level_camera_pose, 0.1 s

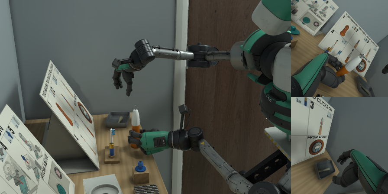R -86 392 1186, -4 97 23, -60 -20 78, 46, tips 15 16 124, 23 77 125, 6 77 125, -10 40 66, -21 39 59. L -35 506 1038, -55 21 81, 82 0 57, 20, tips 15 -27 124, 23 -62 126, 5 -62 125, -10 -43 56, -22 -42 51. Base. Camera 562, 0 34 94, 100 1 0
R479598546496597523440480578046t500500500i500500500m500500500r500500500l500500500 L491627509445521581582500557020t500500500i500500500m500500500r500500500l500500500 B500500500

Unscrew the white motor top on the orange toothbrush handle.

R480596543497598520449482584046 L491627509445521581582500557005t502459481i497522491m500518492
